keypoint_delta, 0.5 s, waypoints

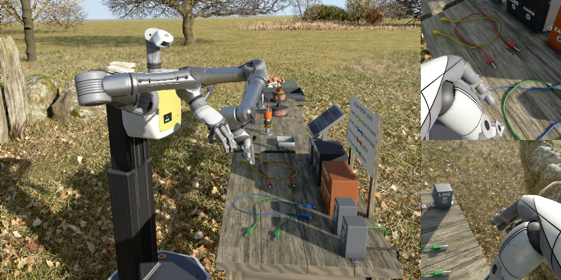R 33 437 1375, 20 97 14, 58 0 -81, 104, tips 9 -10 133, 25 112 135, 7 113 135, -11 113 131. L 166 607 1642, 23 91 -35, -28 -28 -92, 16, tips 15 -28 135, 16 -73 136, 7 -47 80, -11 -43 72. Base. Camera 812, -1 29 96, 100 2 0

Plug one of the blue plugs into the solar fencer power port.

R500500500 L518472486563489526575469534t500500500i500500500m499500500r500499499
